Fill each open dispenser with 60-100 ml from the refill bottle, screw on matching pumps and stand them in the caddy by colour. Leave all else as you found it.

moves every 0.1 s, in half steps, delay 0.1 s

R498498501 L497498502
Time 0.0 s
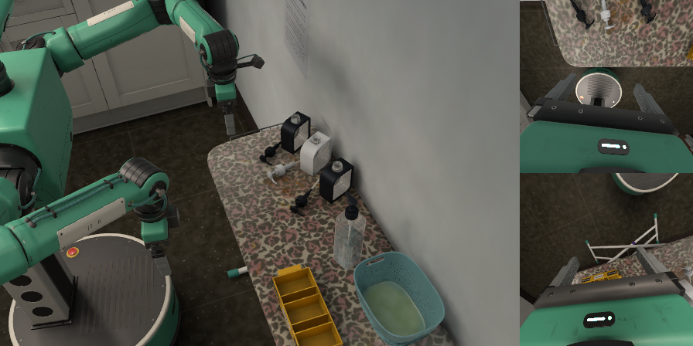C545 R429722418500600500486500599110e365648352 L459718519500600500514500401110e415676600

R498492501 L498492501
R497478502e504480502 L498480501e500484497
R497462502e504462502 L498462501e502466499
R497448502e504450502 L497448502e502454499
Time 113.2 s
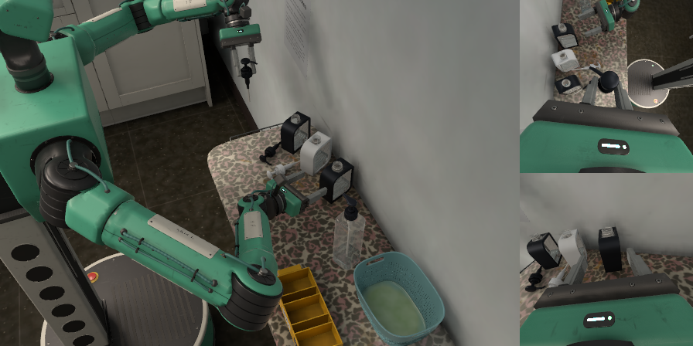C545 R516760494576521561562500422076e474707378 L470712559513577437402500480031e383700630

R546522528
R563528538
R568528547
R563522548e520514563
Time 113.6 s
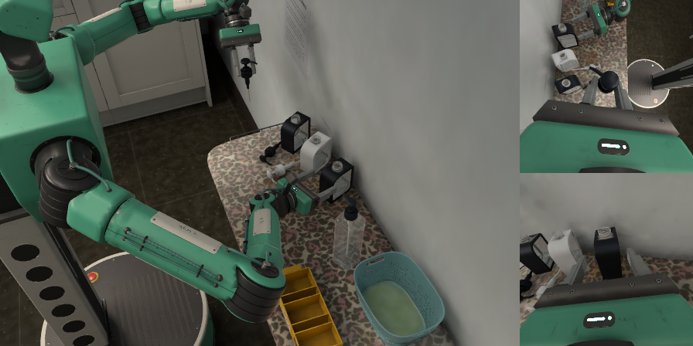C545 R527766501576521561562500422076e477710388 L470712559513577437402500480031e383700630

R549514538e517506552
R532506526e510504537
R516502511e506502521 L496498498
hold
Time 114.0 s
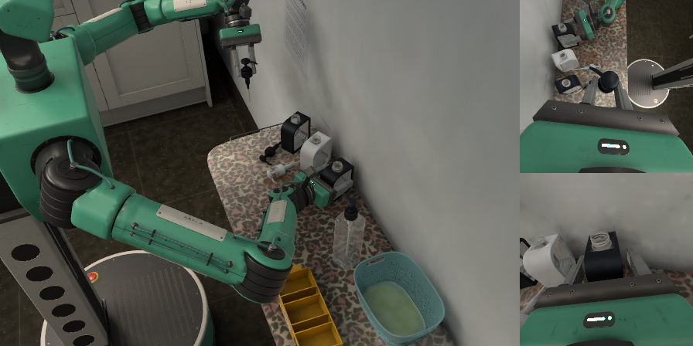C545 R536769508576521561562500422076e479711396 L470712559513576437402500480031e383700630

hold
R497496500502500499460
R497498500502500499460
R499498498500500500460 L499498498
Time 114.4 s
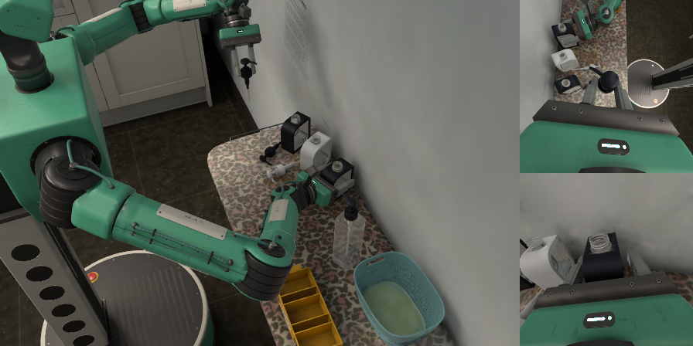C545 R537769508577521561562500422065e479711396 L470712559513576437402500480031e383700630

R499498498500500500460
R499498498500500500490
R497498500500500500490
R497496500500500500490
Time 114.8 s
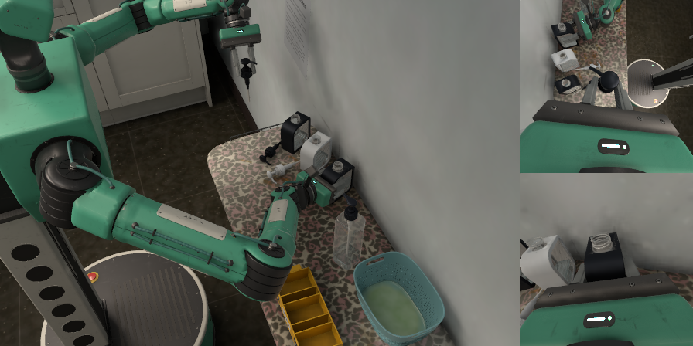C545 R537769508577521561562500422050e479711396 L470712559513577437402500480031e383700630

R496484498
R492468496 L499498496
R478444494 L503498488
R459432496500498500500 L511498472
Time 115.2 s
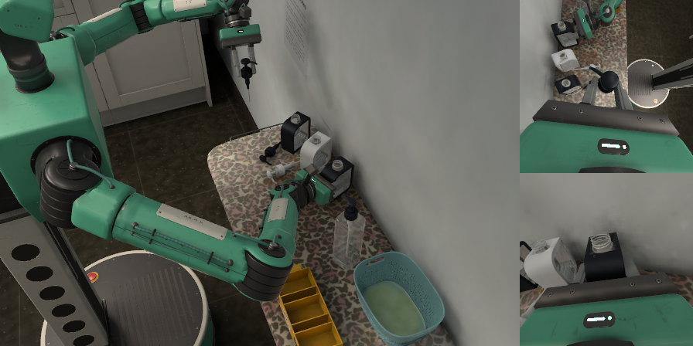C545 R536766508576521561562500422050e480710395 L470712558513576437402500480031e383700630

R432446506500494500500 L523500448
R410474517500494500500e502494499 L532502426
R398490524502492499500e501508512 L540502413
R396494525502492499500 L543502410500498500500
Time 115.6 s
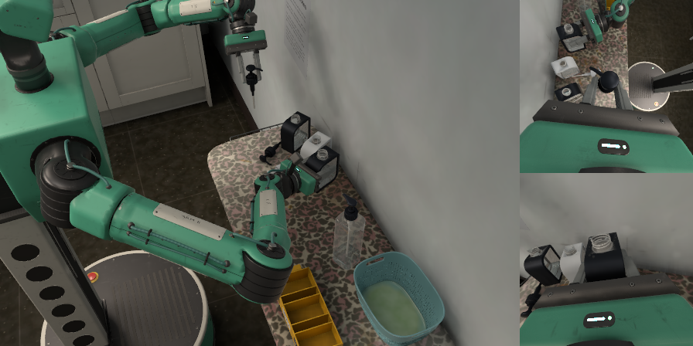C545 R523756510575521563564500424050e480705391 L475713549513577437402500480031e392701626

R400498523500492500500 L543502408
R407498522500492500500 L543502408
R429498518502494499500 L540500410
R454496512502496499500 L536500418
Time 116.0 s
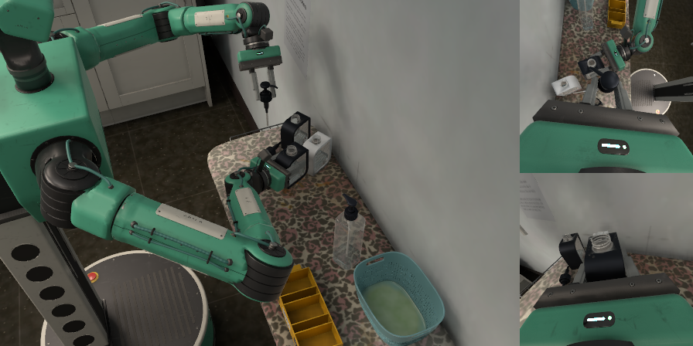C545 R500756515571521568569500428050e479710395 L486714527513577437402500480031e410701613

R478498504 L527500440
L517500462
L507500482
hold
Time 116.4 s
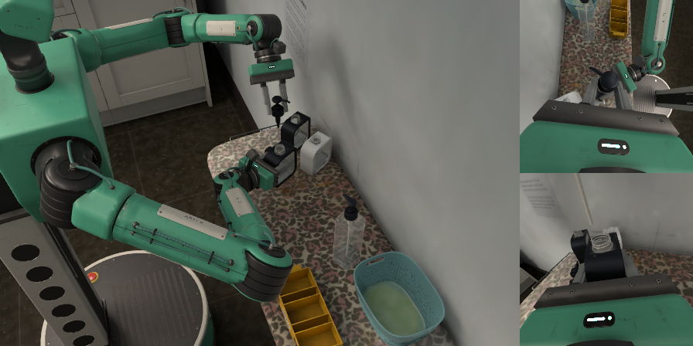C545 R497756516570521568570500428050e479711395 L492714516513577437402500480031e416701607

L497498500
hold
hold
hold
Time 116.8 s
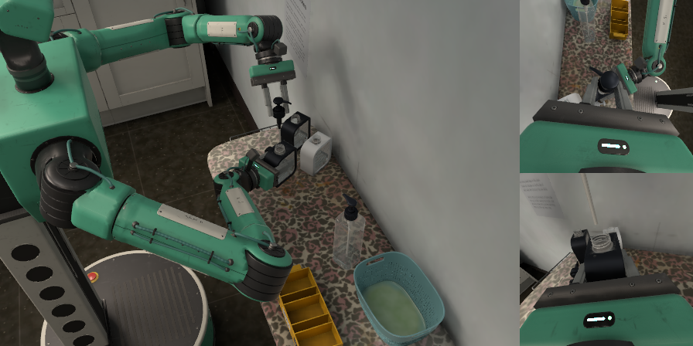C545 R497756516570521568570500428050e479711395 L492714516513577437402500480031e417701606

hold
L496496501
hold
hold
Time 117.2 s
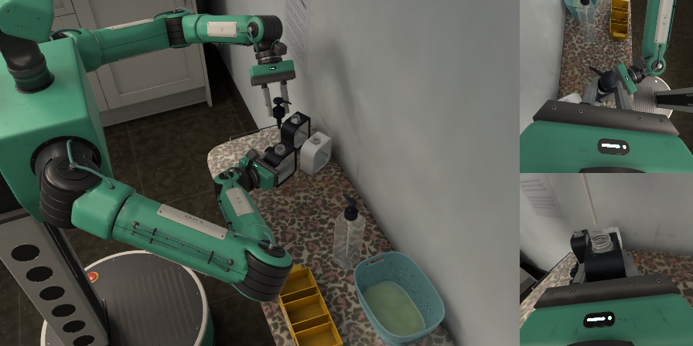C545 R497756516570521568570500428050e479711395 L492714516513577437402500480031e417701606

L498498501
hold
hold
hold
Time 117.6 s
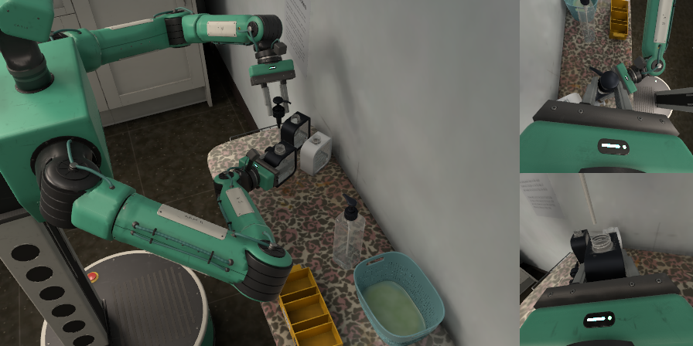C545 R497756516570521568570500428050e479711395 L492714516513577437402500480031e417701607

hold
hold
hold
hold
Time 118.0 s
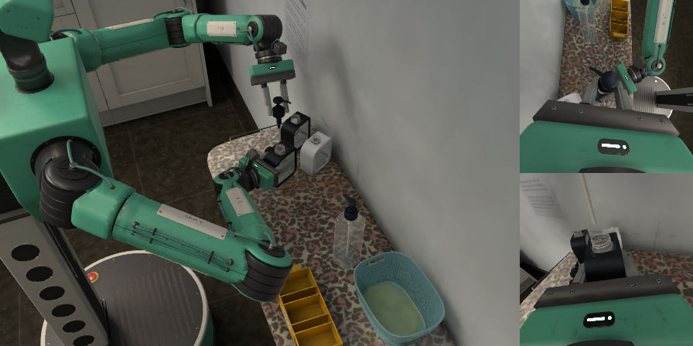C545 R497756516570521568570500428050e479711395 L492714516513577437402500480031e417701607

hold
hold
hold
hold
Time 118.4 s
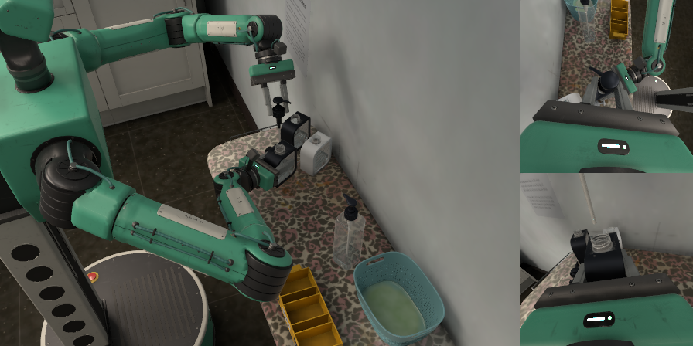C545 R497756516570521568570500428050e479711395 L492714516513577437402500480031e417701607

hold
hold
hold
hold
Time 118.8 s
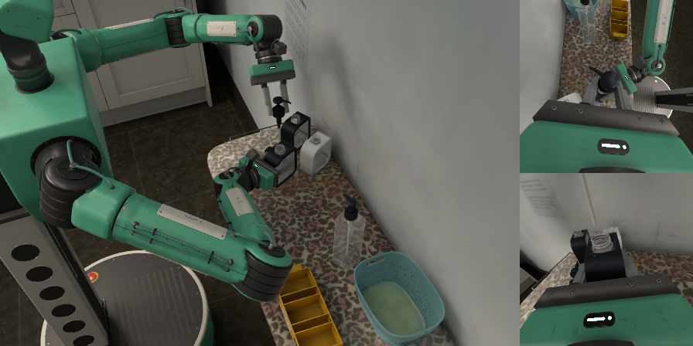C545 R497756516570521568570500428050e479711395 L492714516513577437402500480031e417701607

hold
hold
hold
hold
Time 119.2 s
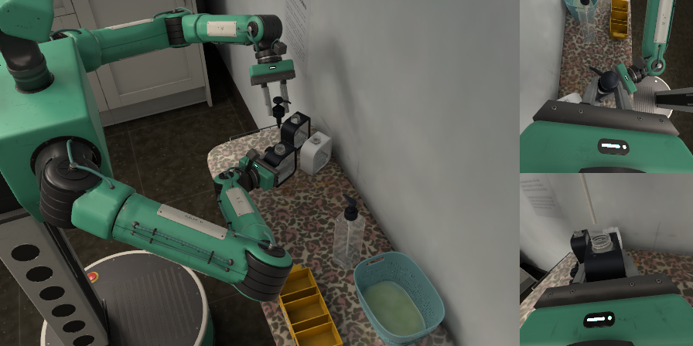C545 R497756516570521568570500428050e479711395 L492714516513577437402500480031e417701607

hold
hold
hold
hold
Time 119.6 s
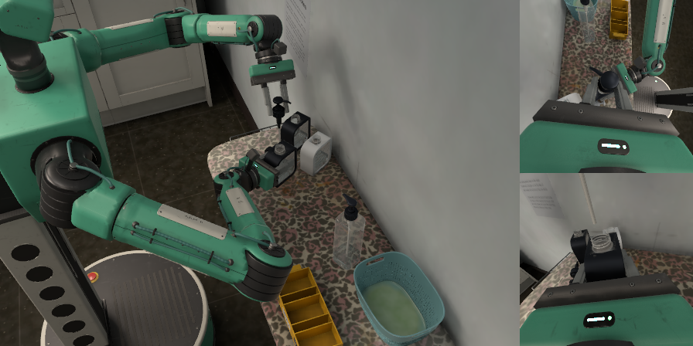C545 R497756516570521568570500428050e479711395 L492714516513577437402500480031e417701607

hold
hold
hold
hold
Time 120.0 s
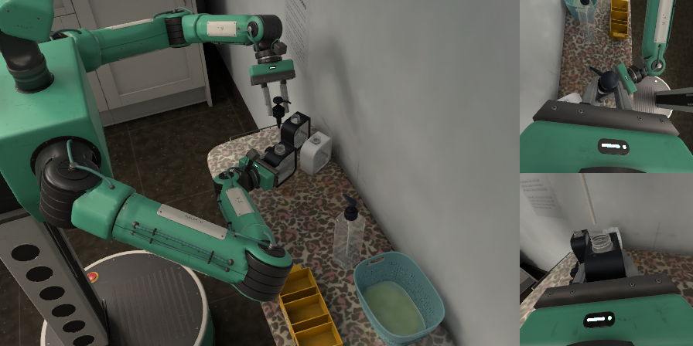C545 R497756516570521568570500428050e479711395 L492714516513577437402500480031e417701607

hold
hold
hold
hold
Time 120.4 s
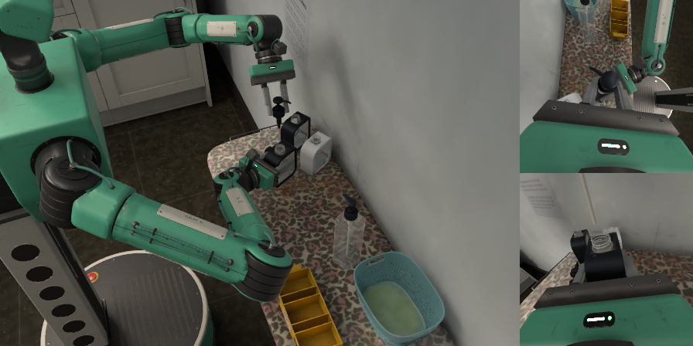C545 R497756516570521568570500428050e479711395 L492714516513577437402500480031e417701607

hold
hold
hold
hold
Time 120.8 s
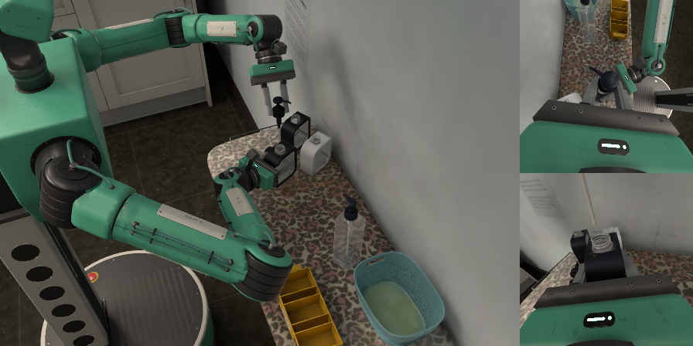C545 R497756516570521568570500428050e479711395 L492714516513577437402500480031e417701607

hold
hold
hold
hold
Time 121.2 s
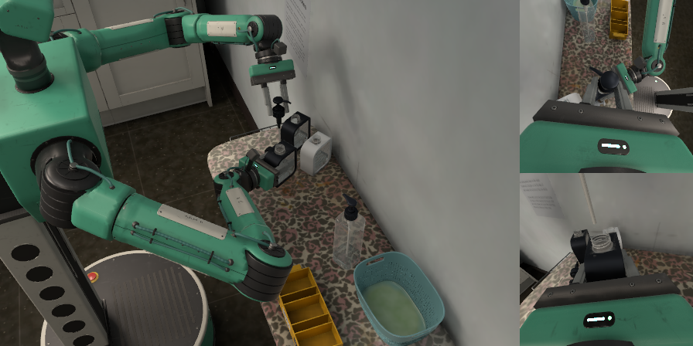C545 R497756516570521568570500428050e479711395 L492714516513577437402500480031e417701607

hold
hold
hold
hold
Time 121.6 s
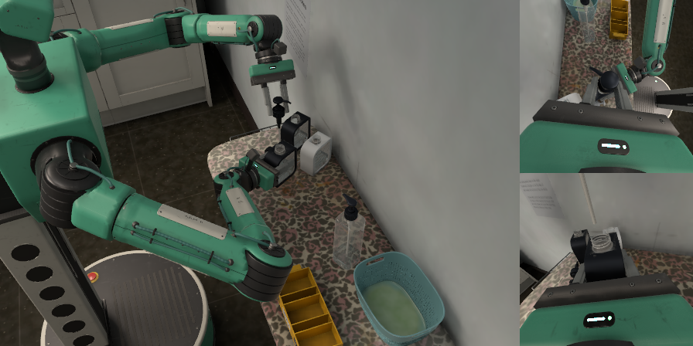C545 R497756516570521568570500428050e479711395 L492714516513577437402500480031e417701607

hold
hold
hold
hold
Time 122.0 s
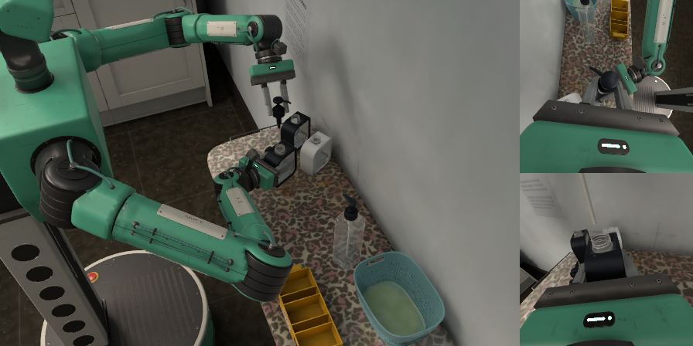C545 R497756516570521568570500428050e479711395 L492714516513577437402500480031e417701607

hold
hold
hold
hold
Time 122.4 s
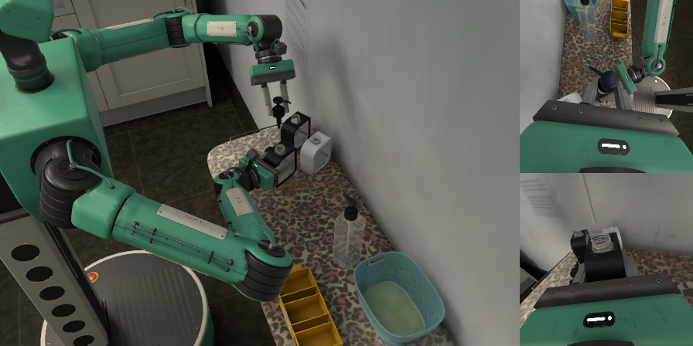C545 R497756516570521568570500428050e479711395 L492714516513577437402500480031e417701607

hold
hold
L496512495
L496528491
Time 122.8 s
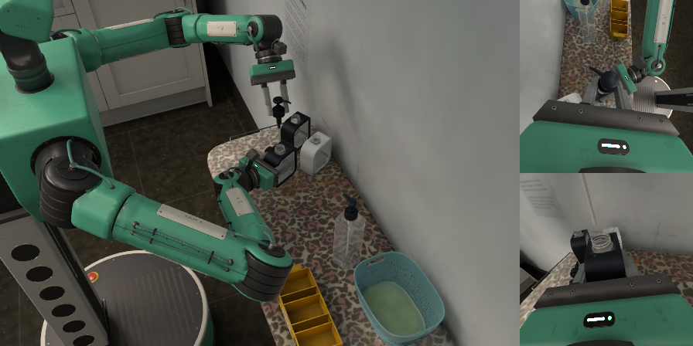C545 R497756516570521568570500428050e479711395 L492714516513577437402500480031e417701607

L497556492
L498578497
L497590500
L498586501
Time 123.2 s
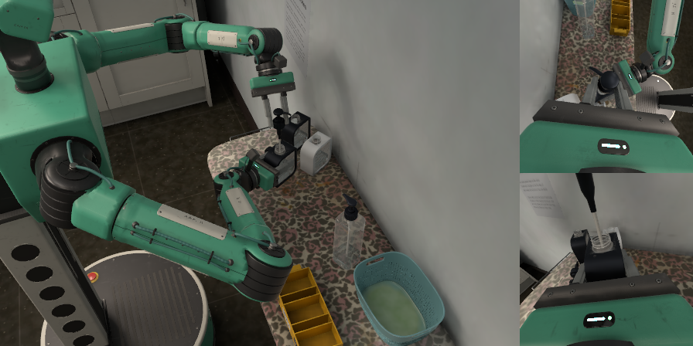C545 R497756516570521568570500428050e479711395 L492725515513577437402500480031e415706606

L498568501
L500544500
L497518500
L497504500
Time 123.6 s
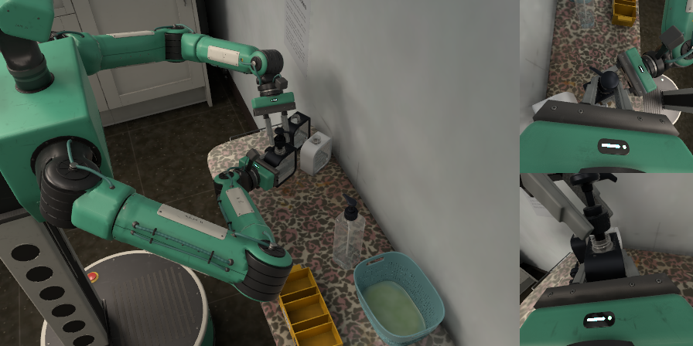C545 R497756516570521568570500428050e479711395 L492740515513577437402500480031e412714605

hold
hold
hold
hold
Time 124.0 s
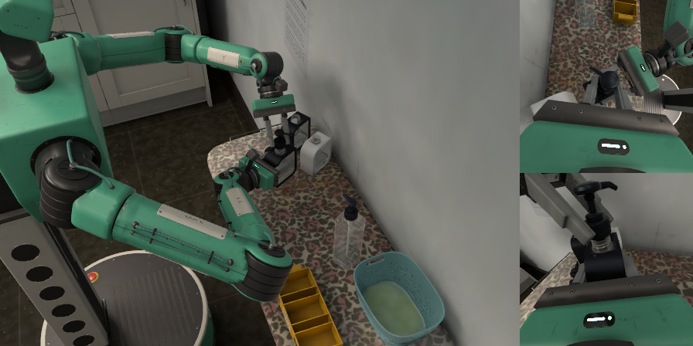C545 R497756516570521568570500428050e479711395 L492741515513577437402500480031e412714605

hold
hold
hold
hold
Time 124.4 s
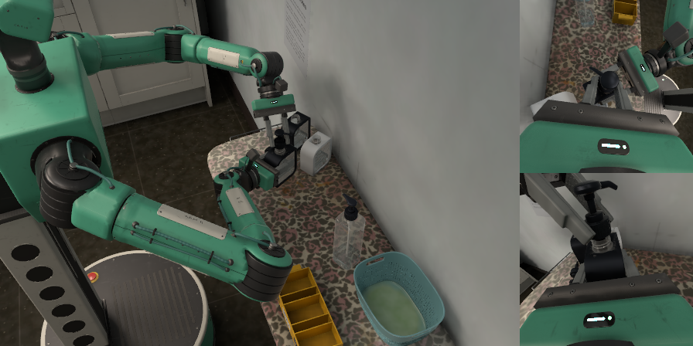C545 R497756516570521568570500428050e479711395 L492741515513577437402500480031e412714605

hold
hold
hold
hold
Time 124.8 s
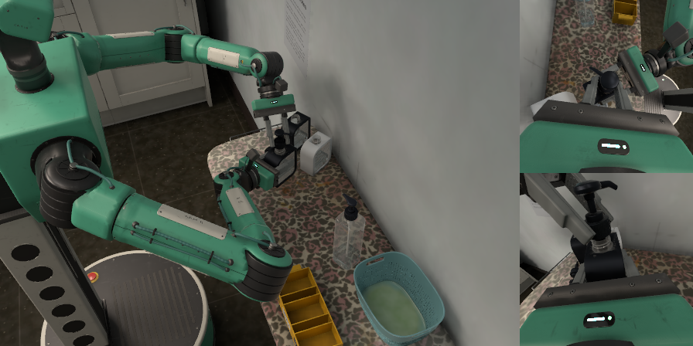C545 R497756516570521568570500428050e479711395 L492741515513577437402500480031e412714605

hold
hold
hold
hold
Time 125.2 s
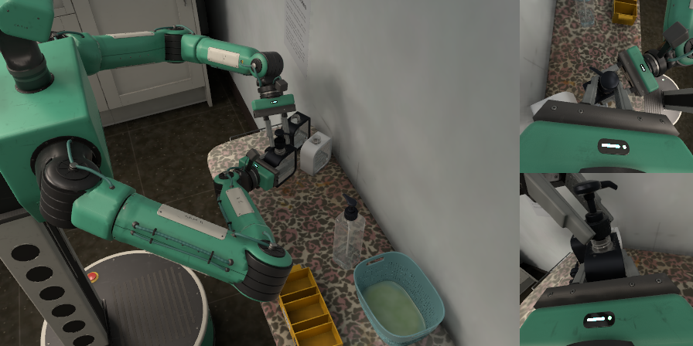C545 R497756516570521568570500428050e479711395 L492741515513577437402500480031e412714605

hold
hold
hold
hold
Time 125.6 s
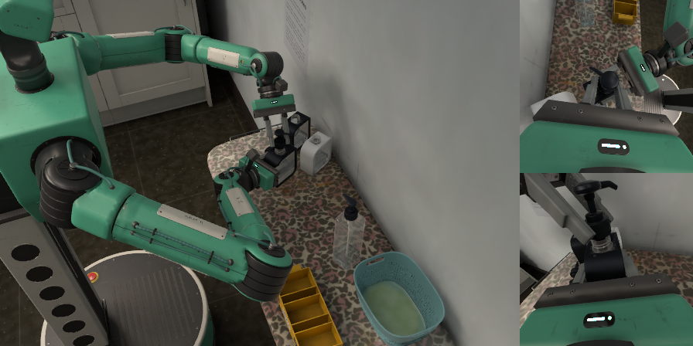C545 R497756516570521568570500428050e479711395 L492741515513577437402500480031e412714605

hold
hold
hold
hold
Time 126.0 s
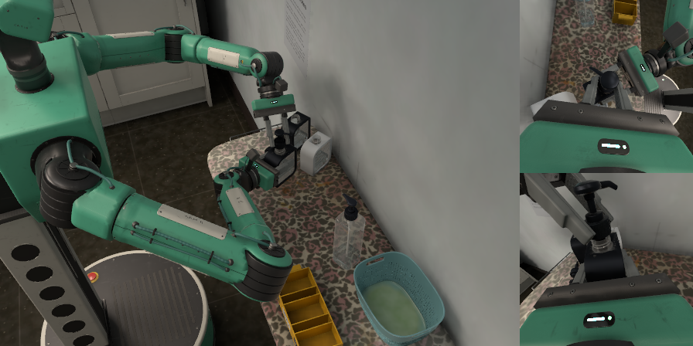C545 R497756516570521568570500428050e479711395 L492741515513577437402500480031e412714605

hold
hold
hold
hold
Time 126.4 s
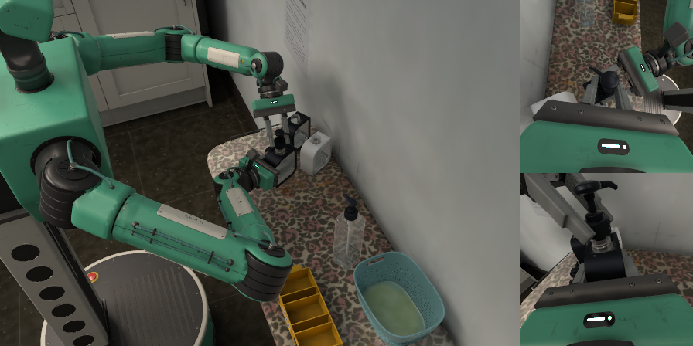C545 R497756516570521568570500428050e479711395 L492741515513577437402500480031e412714605

hold
hold
hold
hold
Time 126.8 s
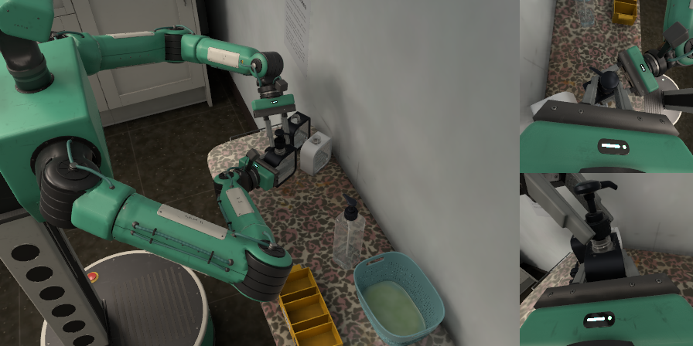C545 R497756516570521568570500428050e479711395 L492741515513577437402500480031e412714605

hold
hold
hold
hold
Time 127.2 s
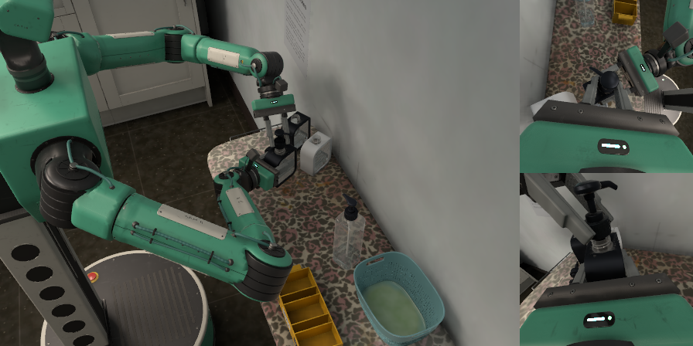C545 R497756516570521568570500428050e479711395 L492741515513577437402500480031e412714605

hold
hold
hold
hold
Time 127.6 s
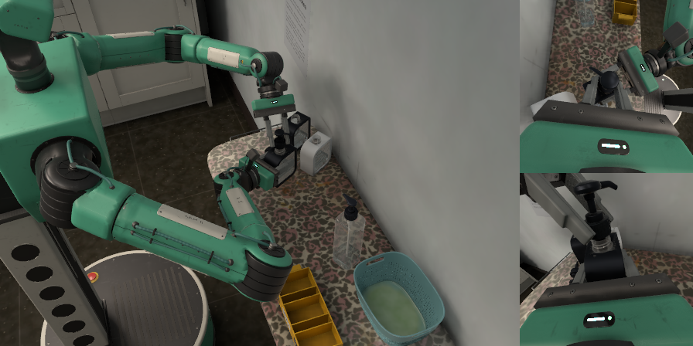C545 R497756516570521568570500428050e479711395 L492741515513577437402500480031e412714605

hold
hold
hold
hold
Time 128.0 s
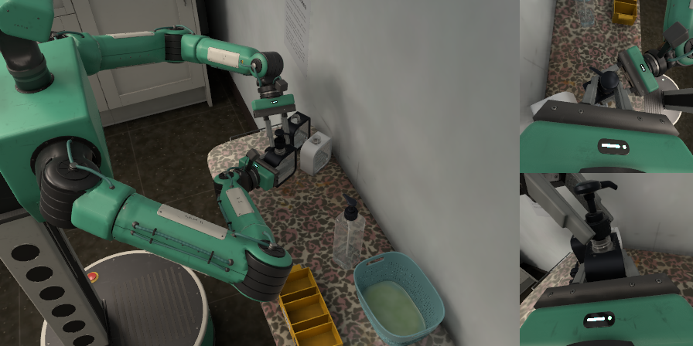C545 R497756516570521568570500428050e479711395 L492741515513577437402500480031e412714605

hold
hold
hold
hold
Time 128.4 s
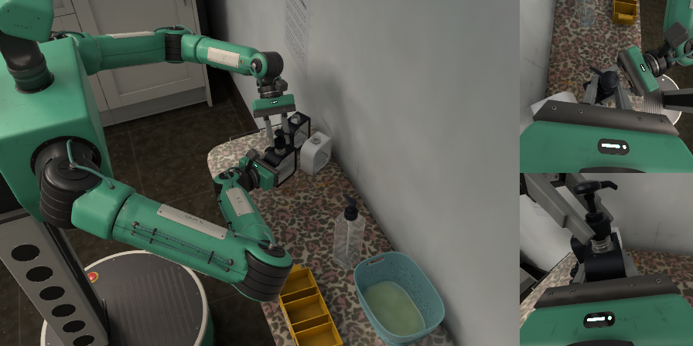C545 R497756516570521568570500428050e479711395 L492741515513577437402500480031e412714605

hold
hold
hold
hold
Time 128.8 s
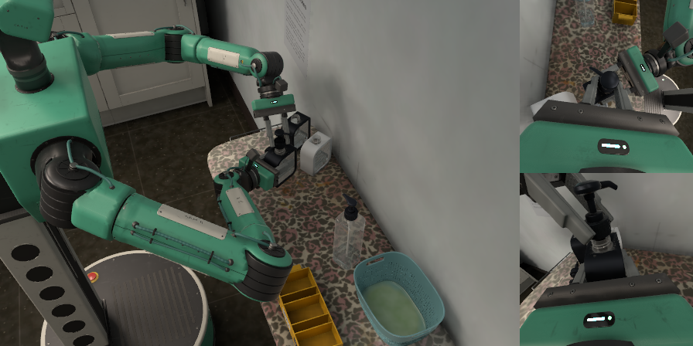C545 R497756516570521568570500428050e479711395 L492741515513577437402500480031e412714605

hold
hold
hold
hold
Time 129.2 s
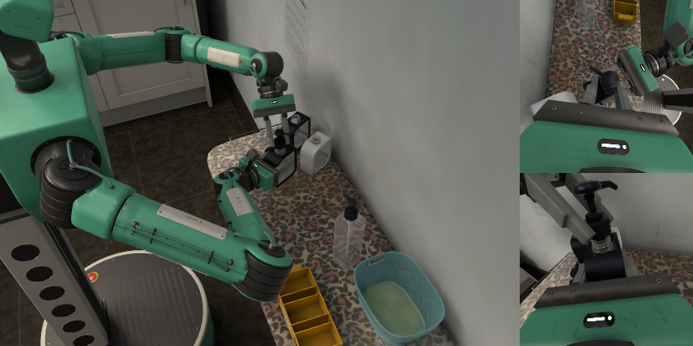C545 R497756516570521568570500428050e479711395 L492741515513577437402500480031e412714605

hold
hold
hold
hold
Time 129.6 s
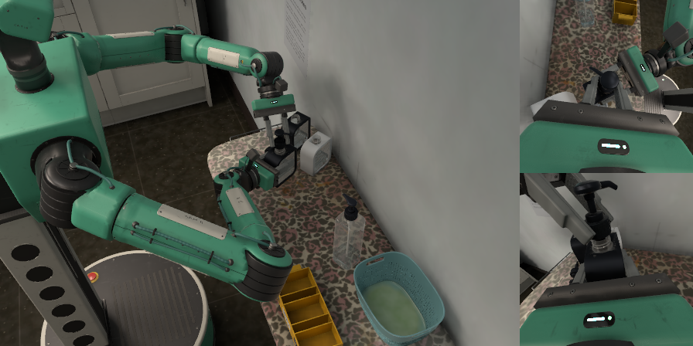C545 R497756516570521568570500428050e479711395 L492741515513577437402500480031e412714605

hold
hold
hold
hold
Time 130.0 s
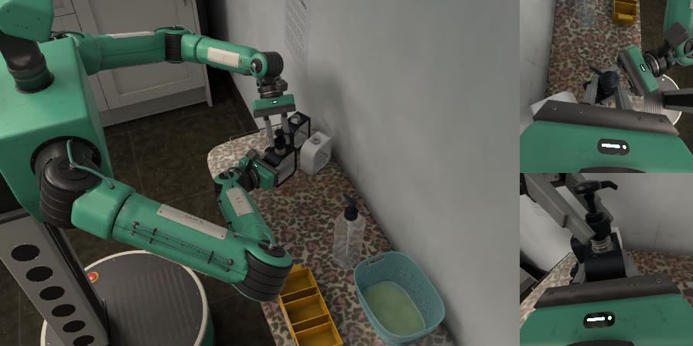C545 R497756516570521568570500428050e479711395 L492741515513577437402500480031e412714605

hold
L497502500
L496506498
L498508497
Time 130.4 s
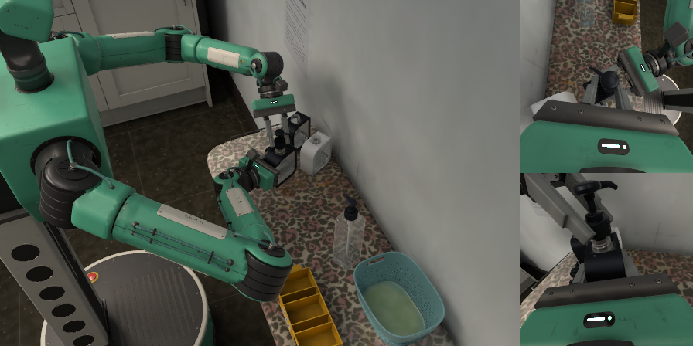C545 R497756516570521568570500428050e479711395 L492741515513577437402500480031e412714605

L499506498500502500500
L497504500500516500500
L496504501500530500500
L496506498500536500500
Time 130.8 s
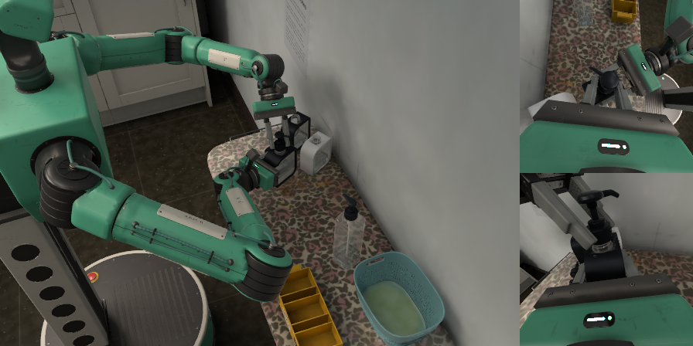C545 R497756516570521568570500428050e479711395 L491743515508577436401500487031e414715603

L496506498500538500500
L497506500500538500500
L497504500499536498500
L497502500499522498500
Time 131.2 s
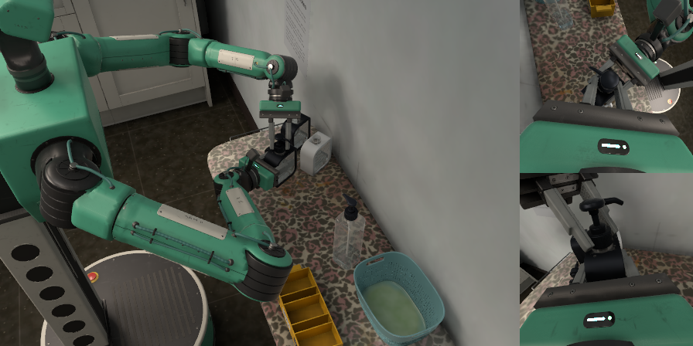C545 R497756516570521568570500428050e479711395 L491744515492576436401499511031e418714599

hold
hold
hold
L497500500500500500500
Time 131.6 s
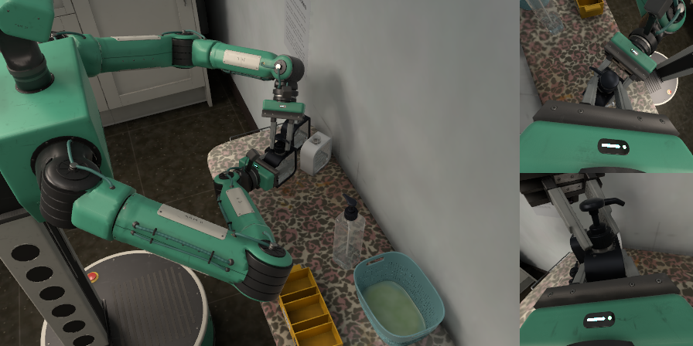C545 R497756516570521568570500428050e479711395 L491744515486576437402500521031e420713597

hold
hold
hold
hold
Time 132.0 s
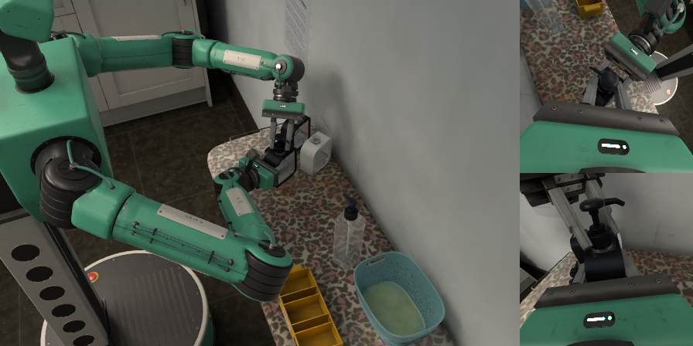C545 R497756516570521568570500428050e479711395 L491744515486576437402500521031e420713597

L497502500500500500540
L497502500500500500540
L497500500499500498540
L499498498499498498528
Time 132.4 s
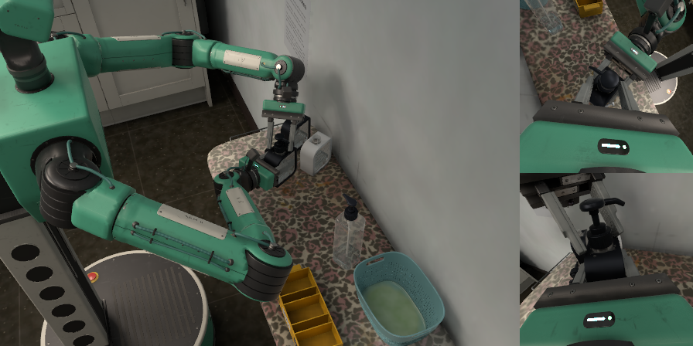C545 R497756516570521568570500428050e479711395 L491745515485576437402499522058e420713597

hold
hold
L498500501513494498500
L500500503538484494500
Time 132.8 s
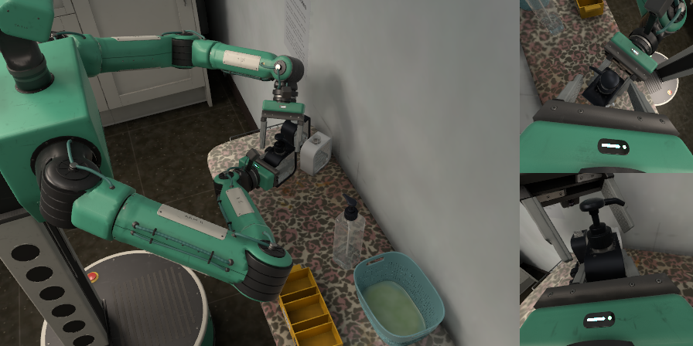C545 R497756516570520568570500428050e479711395 L491745514486576437402500521086e420714597

L500498503557470492500
L498496501564456495500
L497498502566444501476
L498496504563434508500
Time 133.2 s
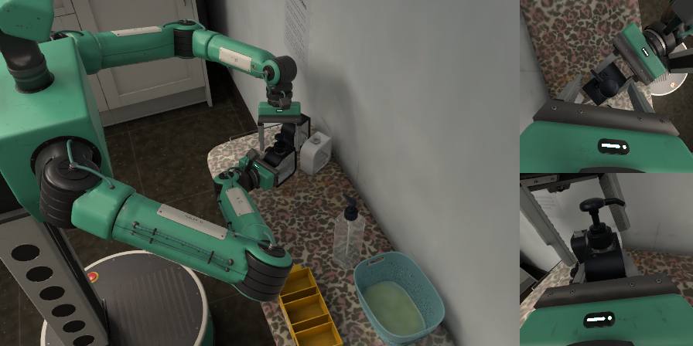C545 R497756516570520568570500428050e479711395 L491745515499594465400499501086e424703597

L498496501552442509500
L498496501529466506500
hold
hold
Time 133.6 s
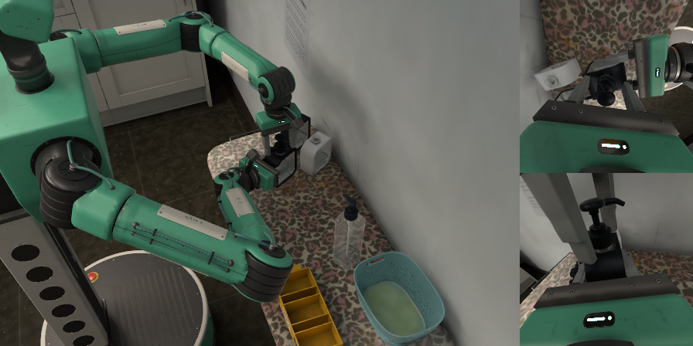C545 R497756516570521568570500428050e479711395 L492744515500600501407501463062e433692587

hold
hold
hold
hold
